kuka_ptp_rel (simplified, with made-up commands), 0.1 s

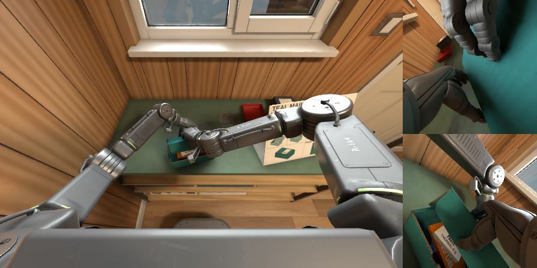R joints 81 23 -115 113 13 -51 88, 461 57 130, 19 15 -97, 76 61 24, 49, tips 13 9 104, 17 71 105, 3 68 105, -10 67 102, -23 69 92. L joints 43 19 -46 66 72 -67 -50, 557 69 55, -7 -1 -100, -27 96 1, 78, tips 13 6 104, 18 -84 105, 4 -85 106, -10 -85 102, -24 -85 87. Torso joints 755. Base. Head 0 54. Camera 127 0 656, 59 0 -81, 0 -100 0

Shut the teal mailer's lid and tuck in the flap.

R: GRIP(30.1)
L: GRIP(78.2)
